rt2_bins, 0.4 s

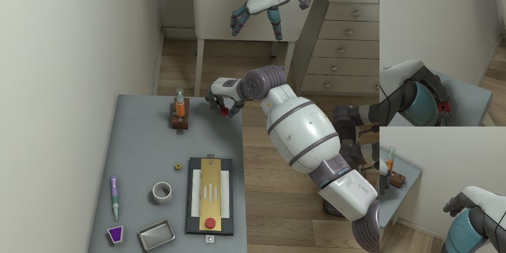R 598 65 177, 0 0 -100, 100 0 0, 119, tips 21 -14 152, 30 130 154, 6 130 155. L 658 302 55, 0 -1 -100, -92 40 -1, 19, tips 22 -37 153, 33 -77 154, 9 -76 154. Base. Camera 608 1097 1054, 12 -57 -81, -98 -20 0

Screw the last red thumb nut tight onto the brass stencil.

0 128 128 128 128 128 128 0 128 128 128 128 128 128 128 128 128 133 201 141 127 128 162 246 128 128 128 128 128 128 128 128 128 128 128 128
